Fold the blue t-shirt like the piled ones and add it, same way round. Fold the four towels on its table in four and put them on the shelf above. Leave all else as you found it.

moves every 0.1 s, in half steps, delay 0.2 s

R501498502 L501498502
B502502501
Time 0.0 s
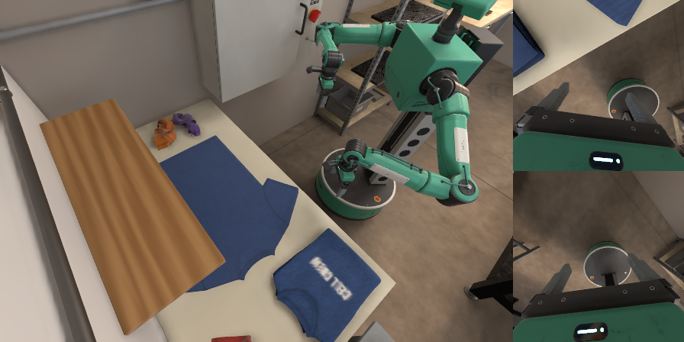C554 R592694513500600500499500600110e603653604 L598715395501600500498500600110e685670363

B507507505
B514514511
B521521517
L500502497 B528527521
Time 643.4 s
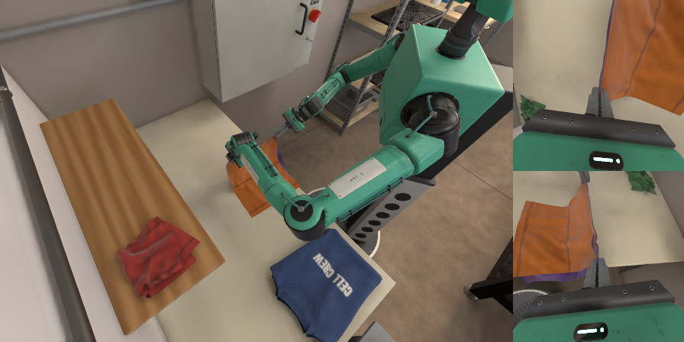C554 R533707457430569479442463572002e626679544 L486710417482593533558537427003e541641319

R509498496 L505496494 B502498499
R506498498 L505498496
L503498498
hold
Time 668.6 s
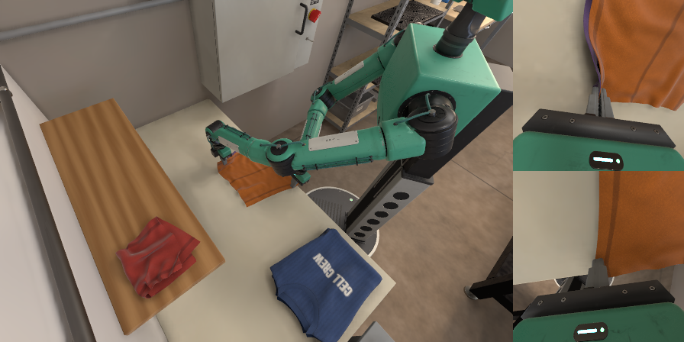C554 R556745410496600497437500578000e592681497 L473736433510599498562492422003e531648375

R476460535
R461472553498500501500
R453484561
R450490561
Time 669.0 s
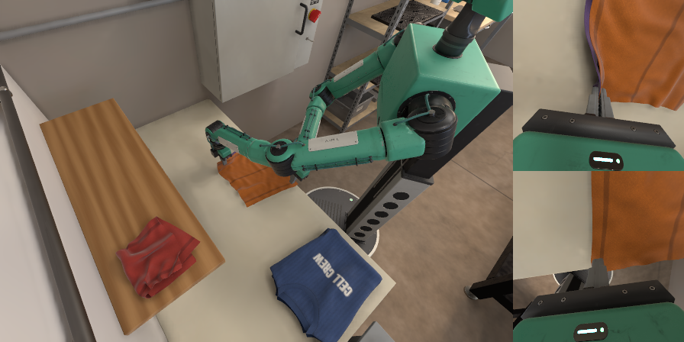C554 R552738415496600496437500578000e590678504 L473736433510599498562492422003e531648375

R452494560
R453494558
R454496560e491476536
R453496561
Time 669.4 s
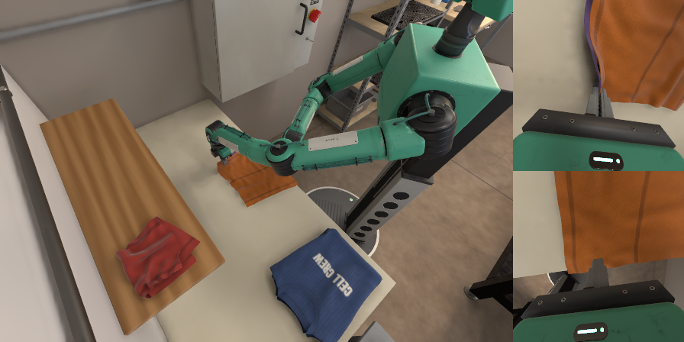C554 R541736428496600496437501578000e589674512 L473736433510599498562492422003e531648375

R450498561500500503500
R452500560
R452500560
R451500558
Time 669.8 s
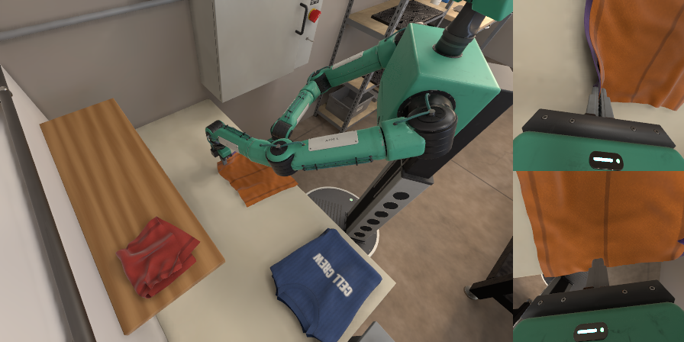C554 R531735440495600495437500578000e588670518 L473736433510599498563492422003e531648375

R451504558
R451504558
R451506558
R452512557
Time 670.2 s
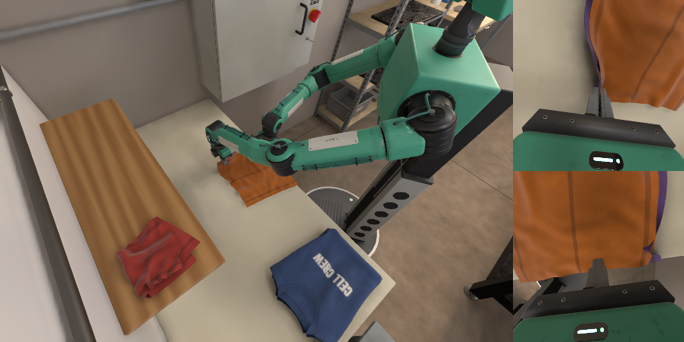C554 R520736453495600495437501578000e587667522 L473736433510599498562492422003e531648375

R462528547
R471538535
R486528518
hold
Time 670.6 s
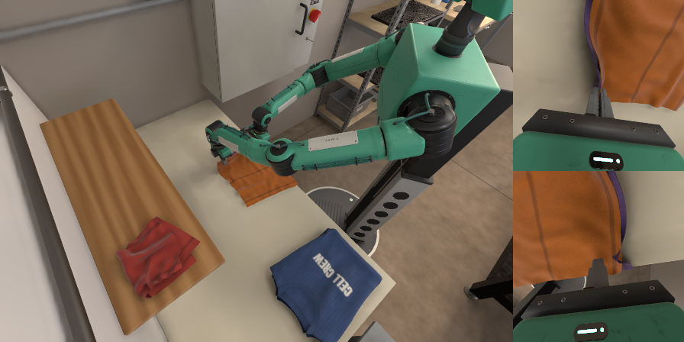C554 R510741464495600495437501578000e586666521 L473736433510599498562492422003e531648375

hold
hold
hold
hold
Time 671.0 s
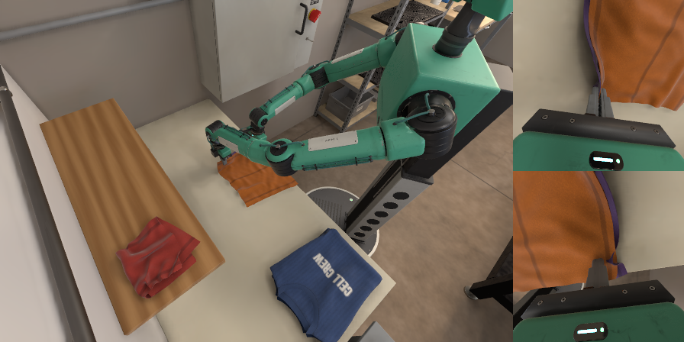C554 R509743465495600495437500578000e585666521 L473736433510599498562492422003e531648375

hold
hold
R502498499
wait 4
R502500499
R502502499
R503504500
R503504500
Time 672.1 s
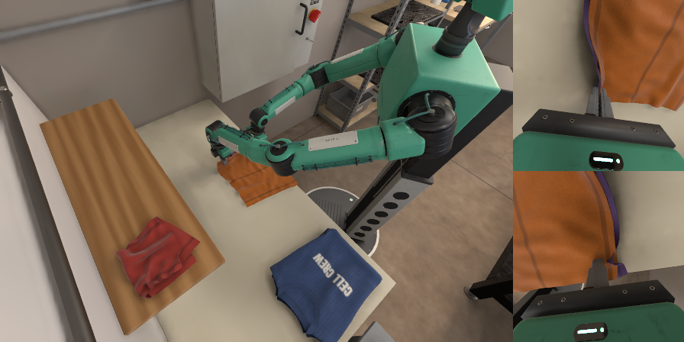C554 R508743465495600495437500578000e585666520 L473736433510599498562492422003e531648375

R503504500
hold
R503504500
hold
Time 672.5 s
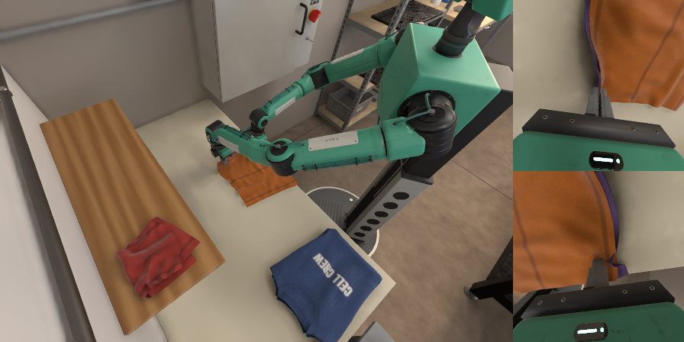C554 R509744465494600495437500578000e585666520 L473736433510599498563492422003e531648375

hold
L502498506
L499498513
L497496517
L499496516
L500496510500500500500
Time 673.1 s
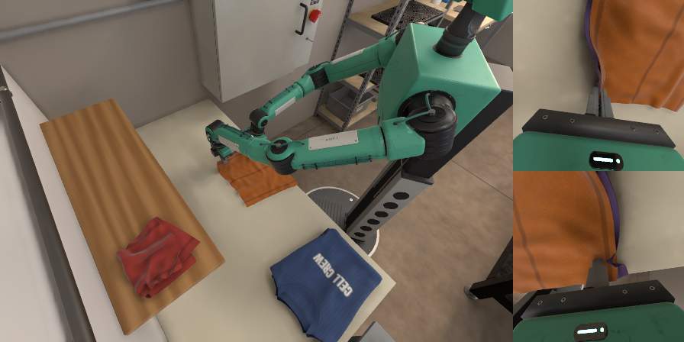C554 R509744465495600495437500578000e585667520 L472737435510599498563492422003e532648379

hold
hold
L503498498
hold
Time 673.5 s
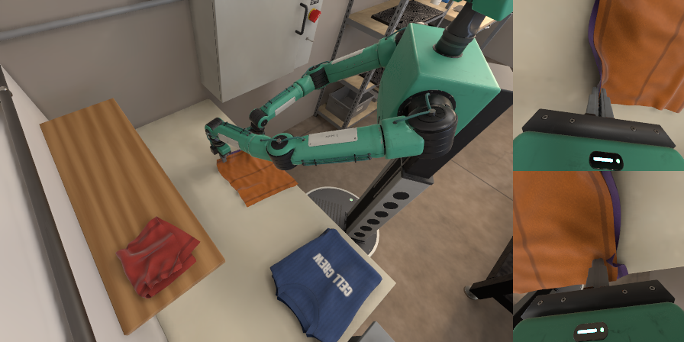C554 R509744465495600495437500578000e585667520 L472736437511599498562492422003e532648381

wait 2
R507502503
R509502506
R510504507
R511504509
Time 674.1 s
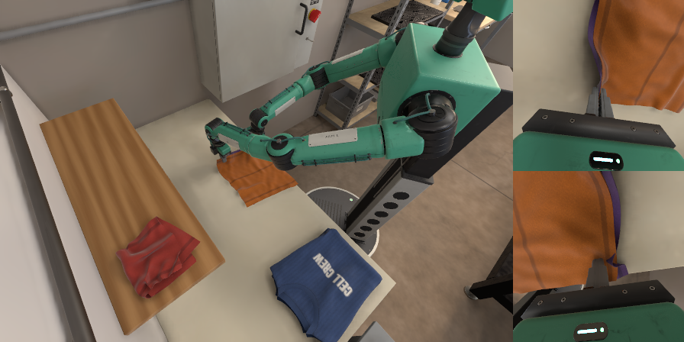C554 R509744465494600495437500578000e586667521 L472736437511599498562492422003e532648381

R513504508
R513504508502500499500
R511504509
R511504509
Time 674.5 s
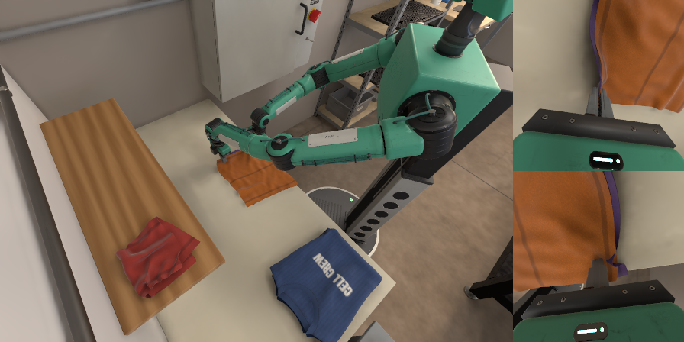C554 R510744466494600495437500578000e587667522 L472736437511599498562492422003e532648381

R513504508
R513504508
R511504509
R510504507
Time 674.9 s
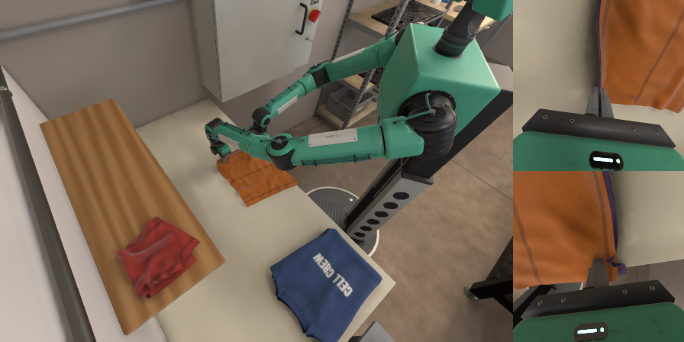C554 R512744468494600496437500578000e588667524 L472736437511599498562492422003e532648381

hold
hold
hold
hold
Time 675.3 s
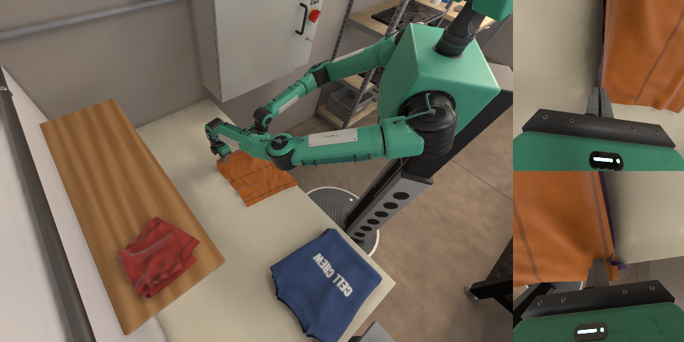C554 R513744468494600496437500578000e589667525 L472736437511599498562492422003e532648381

hold
hold
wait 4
L507496503
L509496506
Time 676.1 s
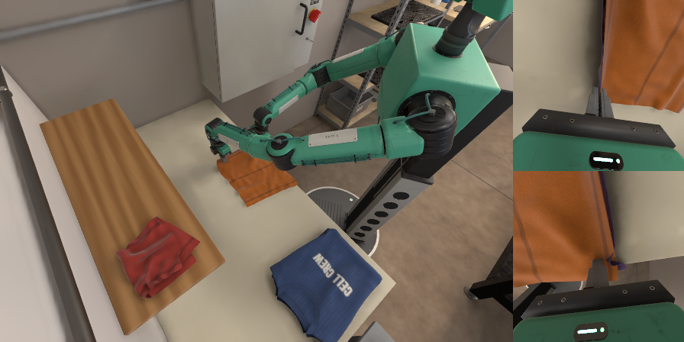C554 R513744468494600496437500578000e589667525 L472736437511599498562492422003e532648381

hold
L506498501
hold
hold
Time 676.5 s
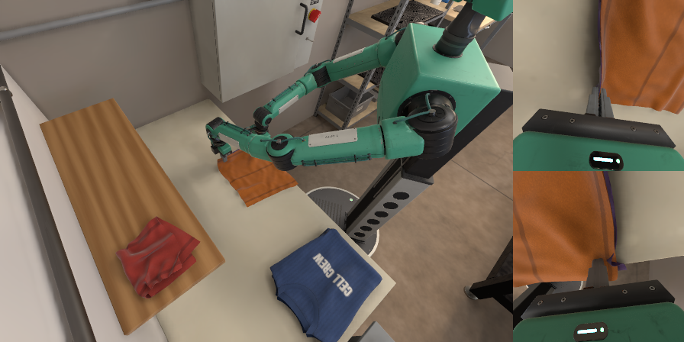C554 R513744468495600496437500578000e589667525 L473736438510599498563492422003e532648381

R504476502494502499510
R505458504487502499500
R503462508478504501500
R507478510470506499507
R509488513467506499500
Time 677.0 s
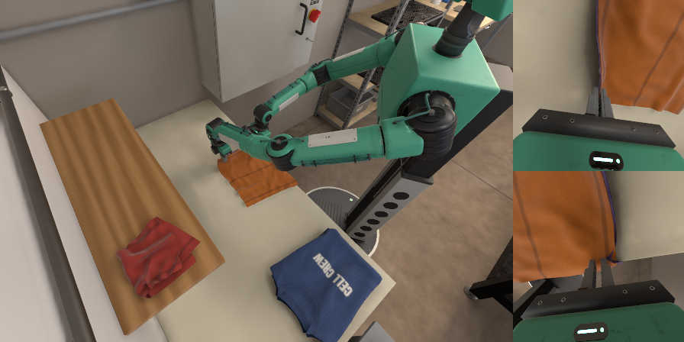C554 R513739469495599489438505578010e591667530 L473736438511599498562492422003e532648380

R510490517468506501506
R511492519468506501500
R512492521468506501507
R512494521470506499500
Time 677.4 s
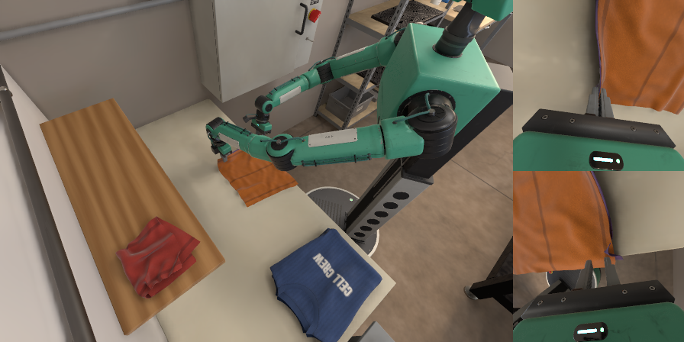C554 R515736472494594467442523578023e600669537 L473736438511599498562492422003e532648380

R514496522470506499507
R511496522468506501500
R511496522468508501507
R510498520468508501500
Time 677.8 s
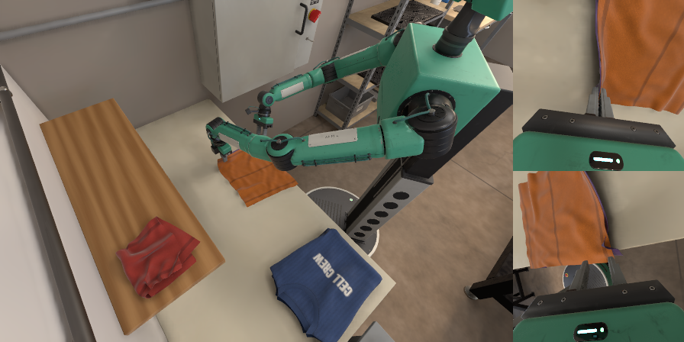C554 R517736477492584447445541573037e608672541 L473736438511599498562492422003e532648380

R510498517469506498504
R508498514469508495500
R507500513473510493504
R507502513473512490500
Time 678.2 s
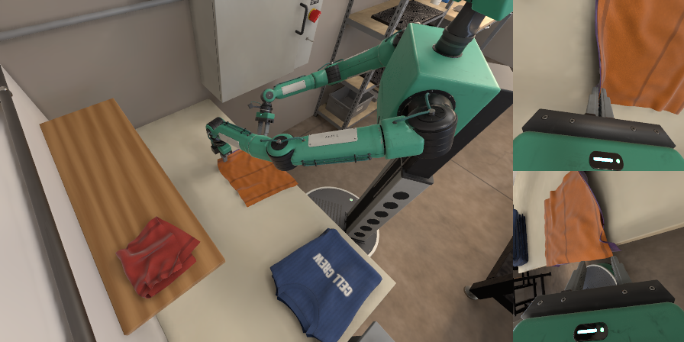C554 R519735481490570429449558564048e614676541 L473736438510599498562492422003e532648380

R505504514472512488505
R505506514473512490500
R505508514473512490504
R505510511473512490500
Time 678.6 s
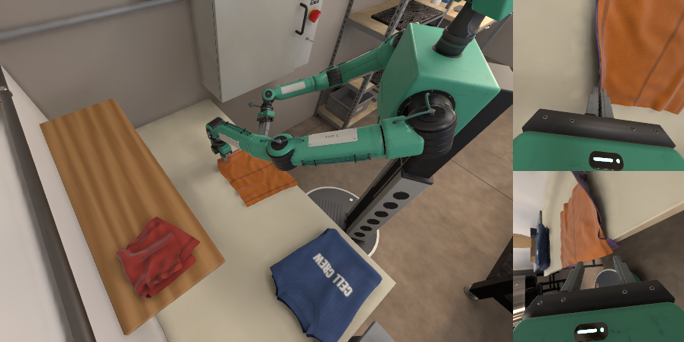C554 R520736484488554417460574554057e616680539 L473736438510599498562492422003e532648380

R505512511475512489504
R505516511475512489500
R503516508473512490505
R504520505472514488500
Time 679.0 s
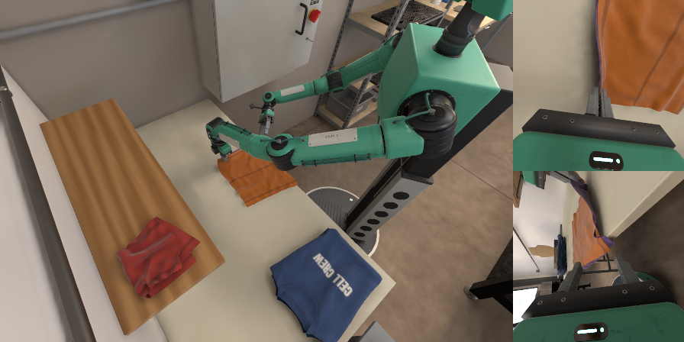C554 R520739487484538409470586541065e616683534 L473736438510599498562492422003e532648380

R501522502475512489500
R496534491480510492500
R490540480486506495500
R494528482493504497500
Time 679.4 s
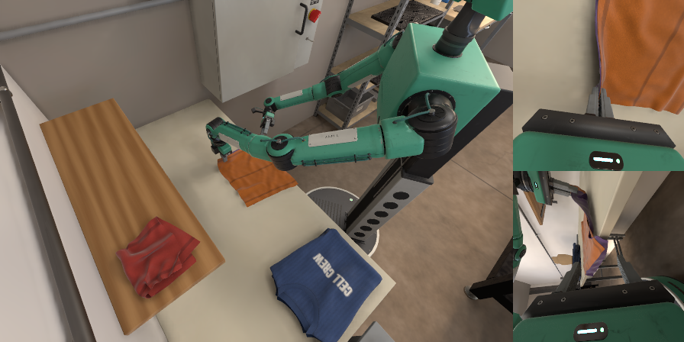C554 R520744489478521405481595525070e611685525 L473736438510599498562492422003e532648380

R500508490499502498503
R504498499
hold
hold
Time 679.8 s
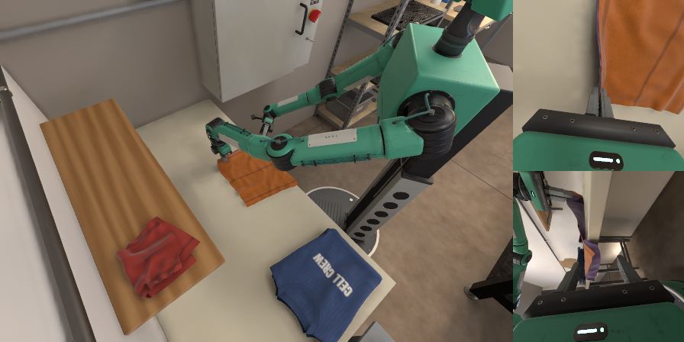C554 R519749486475517404483596521071e606684520 L472737438511599498562492422003e532648380

hold
hold
hold
R503494498
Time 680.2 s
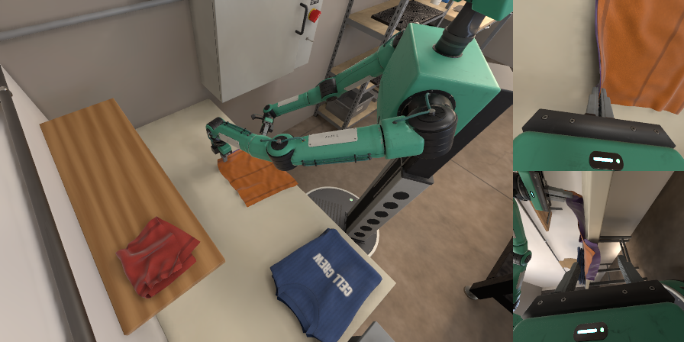C554 R519749486476517405483596521073e606684520 L473736438511599498562492422003e532648380

hold
hold
hold
R495492484500500500497
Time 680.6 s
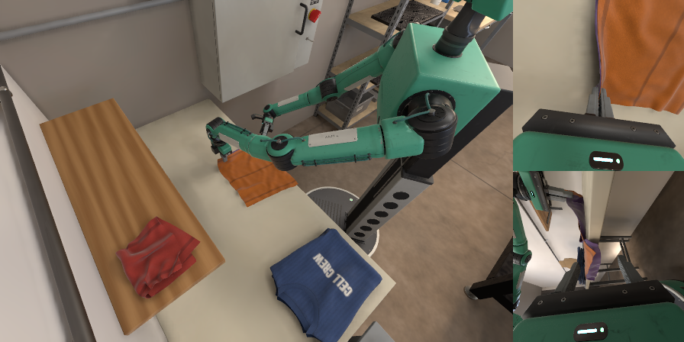C554 R519749486476517404483596521073e606684521 L473736438510599498562492422003e532648380

R488488467
R484488457
R484490457501498502500
R485492459
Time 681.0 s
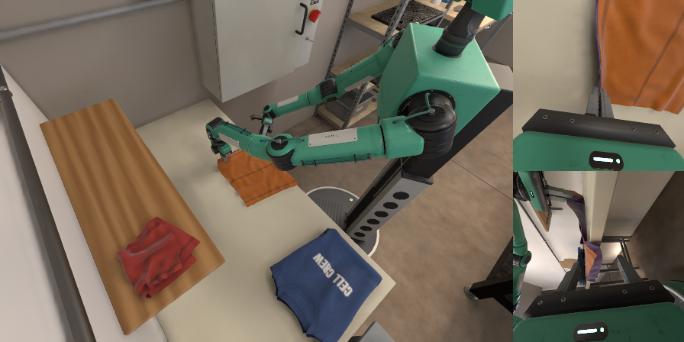C554 R517748482476517404483596521070e606685519 L473736438511599498562492422003e532648380

R487494462e477492482
R494496475500500500497e482492488
hold
hold
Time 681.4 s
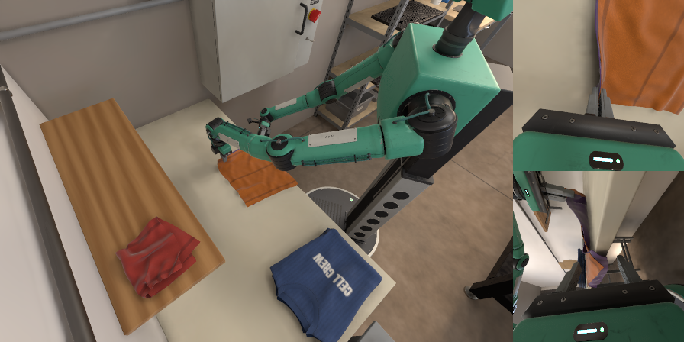C554 R514747474477517404483596522070e604684516 L473736438511599498562492422003e532648380

hold
hold
hold
R505494504500502500492
R509488509498502501481
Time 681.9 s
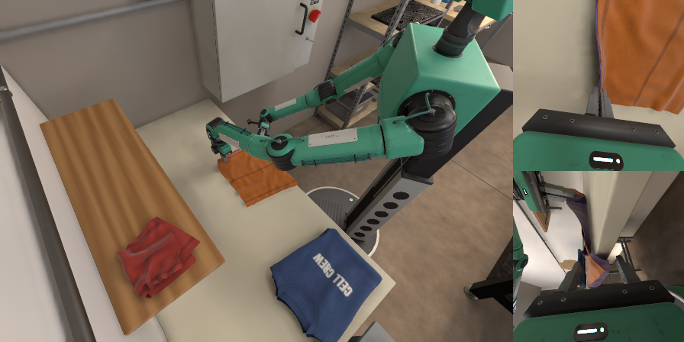C554 R514747473477517404483596522067e603684516 L473736438511599498562492422003e532648380

R510486510
R507486507500500500484
R507488507
R506488505
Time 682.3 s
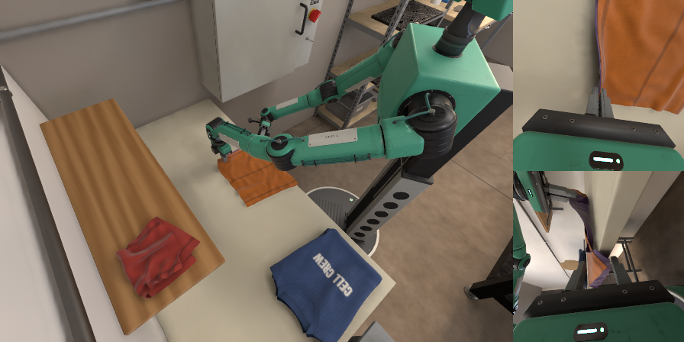C554 R515745475476517404483596521032e607685518 L473736438511599498562492422003e532648380

R504490502
hold
hold
hold
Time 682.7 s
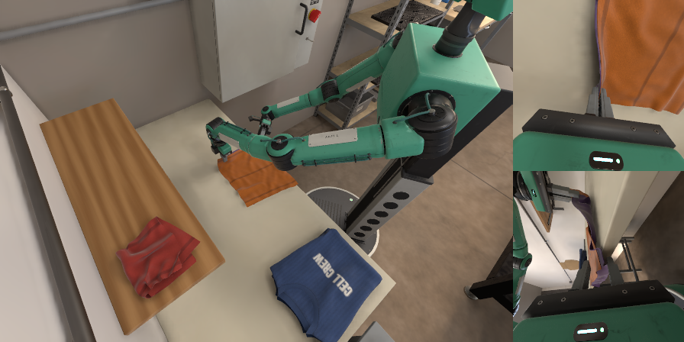C554 R515744476476517404483596521032e609686520 L473736438511599498562492422003e532648380

hold
R502496499500500500493
R500496497500500500486
R499496496
R499498496500500500482
R499496496
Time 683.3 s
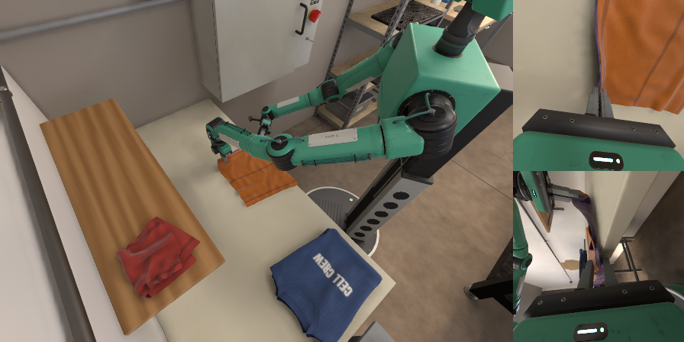C554 R515743476476517404483596521018e608686520 L473736438511599498562492422003e532648380

hold
hold
hold
hold
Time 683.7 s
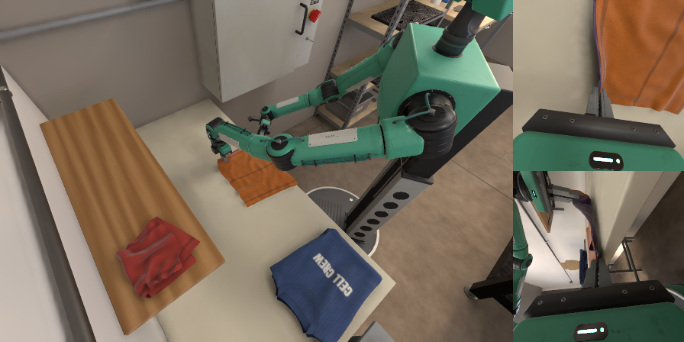C554 R515743475476517404483596521003e608686520 L473736438511599498562492422003e532648380

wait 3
R504484495511500509500 L503492498500500497500
R505472494522498516500 L505486496
R510464493524498520500 L505482494500500497500
R511464492524498520500 L506480491499498496500
R510464490524500520500 L507478490499498496500
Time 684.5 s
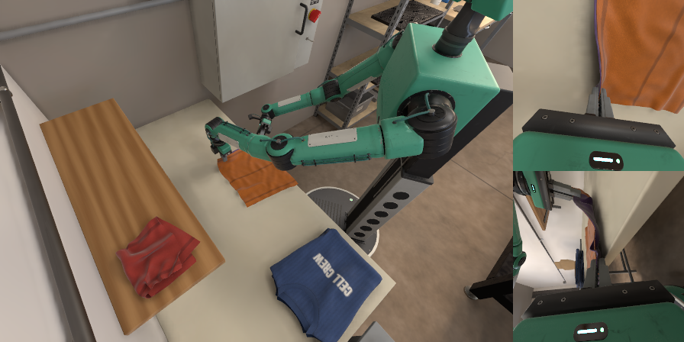C554 R515740474475525406476592531003e615687526 L473735437512599498562491422003e532647379

R510464490523500518500e526490540 L509476489499500496500
R511462487523498518500 L509476486499500496500
R512460486524498520500 L509474489499500496500
R512460486524498520500 L511472487501500494500
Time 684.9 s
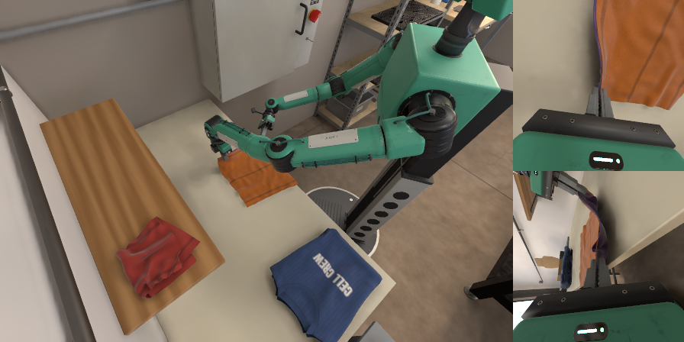C554 R517734473472536411465583544003e621686532 L474731436515599498563489423003e531646377

R513460488524498520500 L511470487
R514460485526498518500 L509472486499498496500
R513460483526498518500 L511470485499498496500
R513460483524498517500 L511468485502500499500
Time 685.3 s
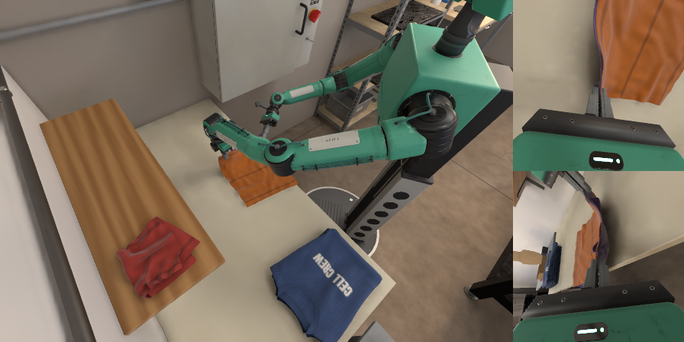C554 R519725470466548419452565559003e627682542 L476725433518598498562487423003e529644370

R514458482524498517500 L512466482505500504500
R516456481524498517500 L515462479506500505500
R518456477526498516500 L516458478505500504500
R518456477526500516500 L518456477507500503500e496482451
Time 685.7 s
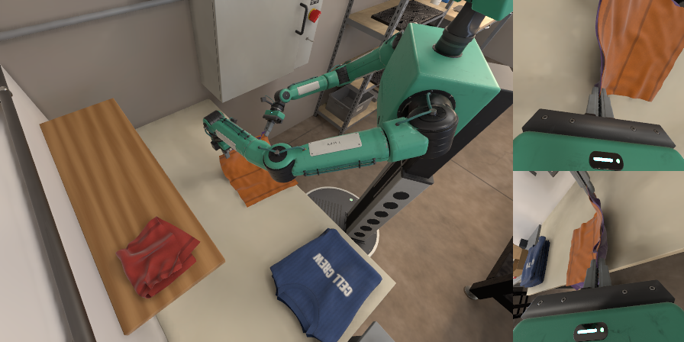C554 R522717467461557428445549568003e627678547 L477720431518598499563488423003e529643363

R520456476526500516500 L518454477507500503500
R520454476526498516500 L518452474505500504500
R520452473526498516500 L520452473505500504500
R522450472526498516500 L522450472505500504500
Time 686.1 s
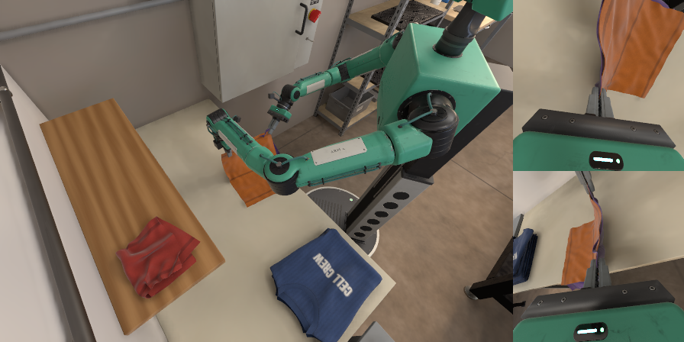C554 R526707462453566441440525576003e626676549 L481709425514599504563494423003e529639348

R523450471526500516500 L523448471505500504500
R525446470521500512500 L525444470505500504500
R527442468514500509500 L527440468505500504500
R528440467509498506500 L530440466505502504500
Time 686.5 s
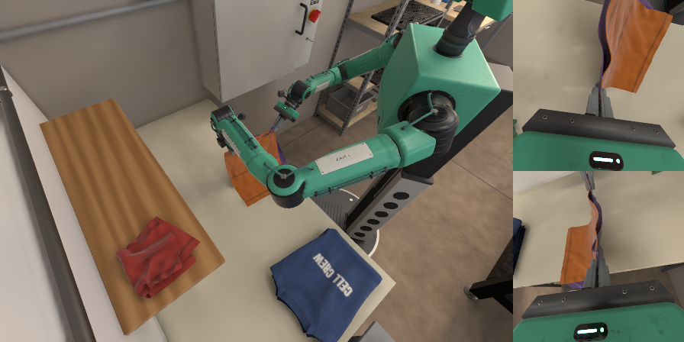C554 R530697456446570454437503578003e623677547 L485699419511599508563499423003e531635335

R530438466506500505500 L530438463505502504500
R532436462504500505500e463494483 L530438463504500502500e514470448
R532436462505500504500e458494479 L530436463504500502500
R532436462505500504500 L531436465504500502500
